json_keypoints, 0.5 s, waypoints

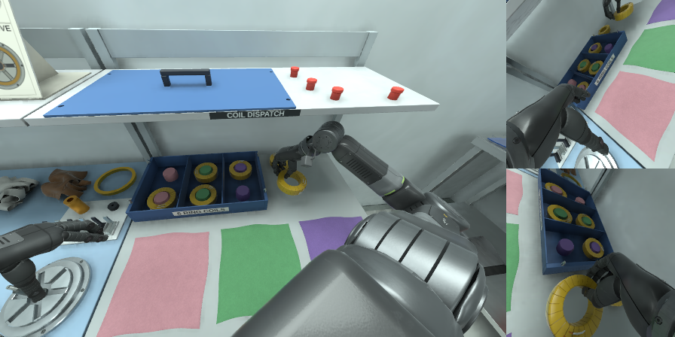R 356 -396 128, -3 -1 -100, 93 37 -3, 14, tips 17 34 123, 21 64 125, 4 63 125, -12 56 121, -27 60 109. L 369 182 204, 0 0 -100, -53 85 0, 96, tips 15 12 123, 21 -106 124, 4 -106 125, -13 -107 122, -28 -104 102. Base. Head -35 44. Camera 76 -49 590, 56 -42 -71, -58 -82 2
{"right": {"points": [359.3, -395.4, 248.2, 339.8, -402.6, 128.7, 371.6, -390.0, 127.7], "thumb": [16.6, 33.8, 123.3], "index": [21.0, 63.6, 124.8], "middle": [3.7, 62.6, 124.9], "ring": [-12.3, 56.3, 120.5], "little": [-27.4, 60.3, 109.2]}, "left": {"points": [369.2, 182.4, 324.1, 338.7, 231.8, 204.1, 399.8, 133.1, 204.1], "thumb": [15.1, 12.0, 123.1], "index": [21.1, -105.6, 124.2], "middle": [4.0, -106.2, 125.3], "ring": [-12.5, -106.9, 121.5], "little": [-28.1, -104.4, 102.2]}, "base": [0.0, 0.0, 0.000], "head": [-0.618, 0.760]}

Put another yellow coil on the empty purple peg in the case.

{"right": {"points": [426.9, -314.2, 249.1, 411.9, -319.2, 129.7, 430.6, -312.0, 128.7], "thumb": [18.5, 75.8, 98.3], "index": [20.0, 36.5, 112.7], "middle": [4.7, 47.6, 117.9], "ring": [-12.0, 54.6, 119.5], "little": [-27.5, 60.2, 109.2]}, "left": {"points": [369.7, 183.0, 323.8, 339.1, 232.1, 203.8, 400.2, 133.5, 203.9]}, "base": [0.0, 0.1, 0.000]}
